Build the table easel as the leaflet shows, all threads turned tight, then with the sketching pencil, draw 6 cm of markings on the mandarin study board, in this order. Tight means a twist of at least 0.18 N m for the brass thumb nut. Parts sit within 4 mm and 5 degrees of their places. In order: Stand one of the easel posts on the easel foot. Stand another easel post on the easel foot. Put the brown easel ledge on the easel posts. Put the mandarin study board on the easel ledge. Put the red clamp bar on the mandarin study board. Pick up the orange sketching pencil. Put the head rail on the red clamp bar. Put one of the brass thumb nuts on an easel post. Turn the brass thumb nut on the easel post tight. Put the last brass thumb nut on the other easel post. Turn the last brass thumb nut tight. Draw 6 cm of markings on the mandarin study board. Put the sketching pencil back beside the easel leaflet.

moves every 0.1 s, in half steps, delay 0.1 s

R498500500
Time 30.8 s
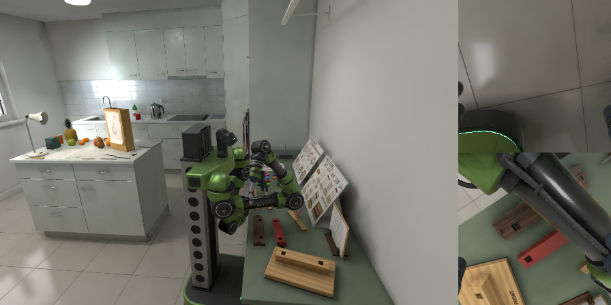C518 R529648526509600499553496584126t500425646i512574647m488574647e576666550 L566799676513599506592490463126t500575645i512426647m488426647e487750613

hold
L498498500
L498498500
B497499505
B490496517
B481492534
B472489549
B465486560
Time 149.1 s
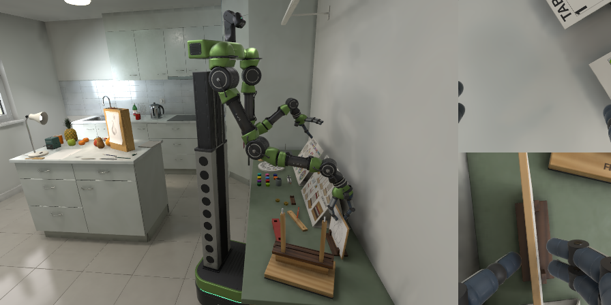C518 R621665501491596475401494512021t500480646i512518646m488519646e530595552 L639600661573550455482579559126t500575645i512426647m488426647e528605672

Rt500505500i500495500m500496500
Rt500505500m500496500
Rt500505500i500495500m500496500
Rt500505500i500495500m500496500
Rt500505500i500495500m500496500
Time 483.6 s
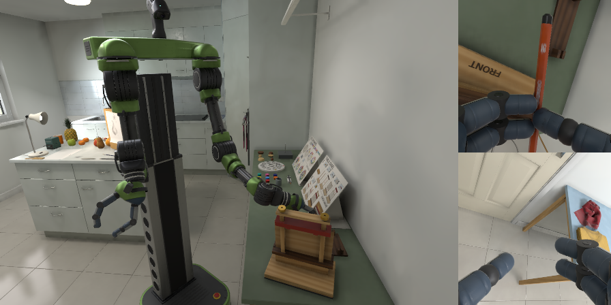C518 R409604403456563436418443501038t500472645i512527646m488527647e392605507 L574659478554584498584446505000t500507628i512493630m488494630e488597551

L473516513
L473516515
L473516517
L473516517
L473514517
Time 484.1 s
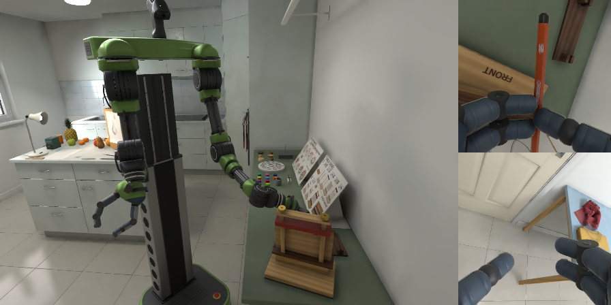C518 R409604403456563436418443501038t500472645i512527646m488527647e392605507 L570662480554584497584447506000t500508628i512493630m488494630e486599553

L473516517
L473516517
L473516517
L473516517
L473516517
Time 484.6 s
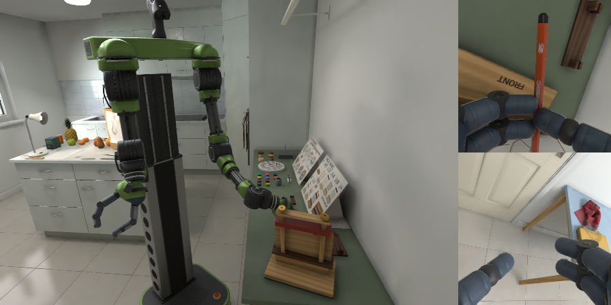C518 R409604403456563436418443501038t500472645i512527646m488527647e392605506 L565666483554584497584447506000t500508628i512493630m488494630e483600557

L473514517
L473516519
L475514519
L481508521
L489500525
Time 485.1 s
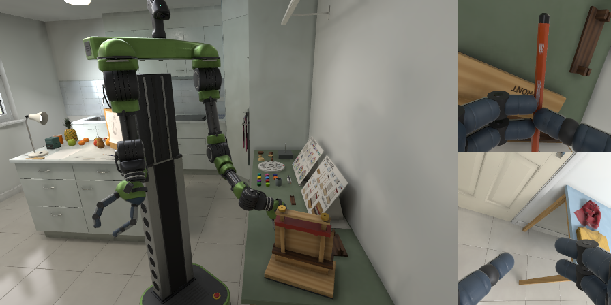C518 R409604403456563436418443501038t500472645i512527646m488527647e392605506 L559669487554584497584447505000t500508628i512493630m488494630e479602562

L500486530
L512470533
L520458533
L524452531
L523458527
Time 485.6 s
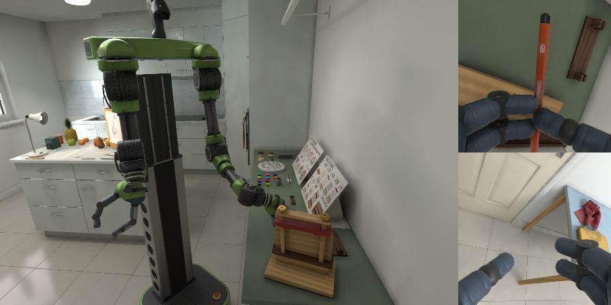C518 R409604403456563436418443501038t500472645i512527646m488527647e392605506 L560666492554584497584447505000t500508628i512493630m488494630e478603567

L517466519
L509480513
hold
hold
hold
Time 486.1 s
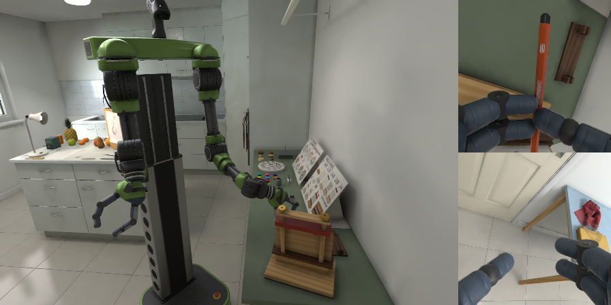C518 R409604403456563436418443501038t500472645i512527646m488527647e392605506 L563660496553584497584447505000t500508628i512493630m488494630e477604570

hold
hold
hold
hold
hold
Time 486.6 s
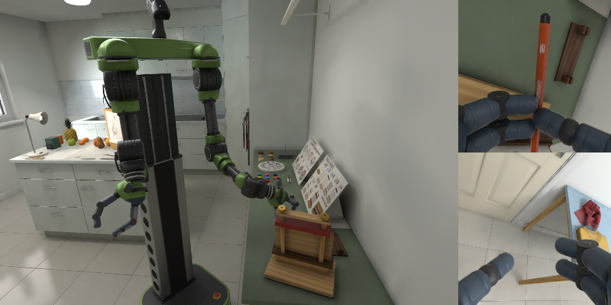C518 R409604403456563436418443501038t500472645i512527646m488527647e392605506 L563660496554584498584447505000t500508628i512493630m488494630e477604570

hold
hold
hold
hold
hold
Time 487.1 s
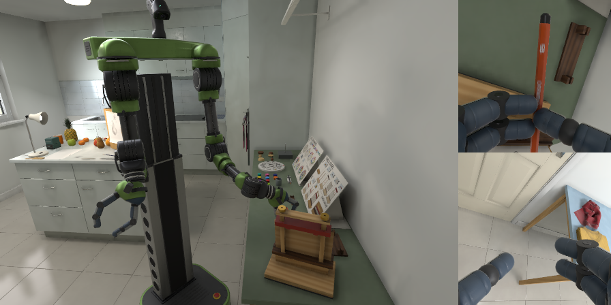C518 R409604403456563436418443501038t500472645i512527646m488527647e392605506 L563660496554584498584447505000t500508628i512493630m488494630e477604570

hold
hold
hold
hold
hold
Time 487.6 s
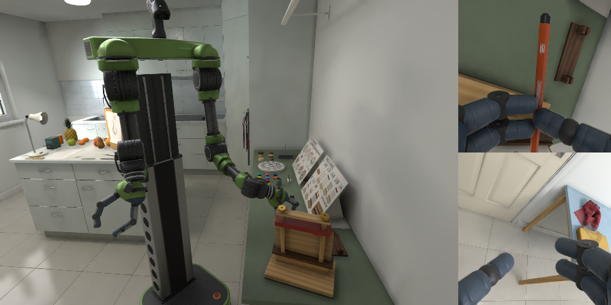C518 R409604403456563436418443501038t500472645i512527646m488527647e392605506 L563660496554584497584447505000t500508628i512493630m488494630e477604570

hold
hold
hold
hold
L500500504496494500500
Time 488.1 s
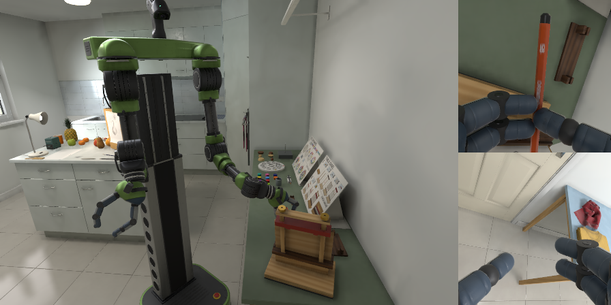C518 R409604403456563436418443501038t500472645i512527646m488527647e392605506 L563660496554584498584447505000t500508628i512493630m488494630e477604570

L502504508490486501500
L505506516484476501500
L507510524476466501500
L508512531468454500500
L510514537460444500500
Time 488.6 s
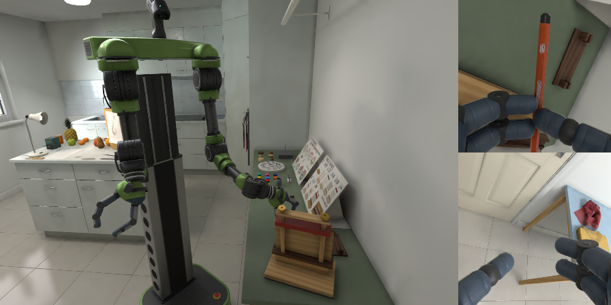C518 R409604403456563436418443501038t500472645i512527646m488527647e392605506 L564661497553584497583448519000t500508628i512493630m488494630e477604569

L514514541456436498500
L514516543454434495500
L516514543454432493500
L516514543454432493500
L516514543454432493500
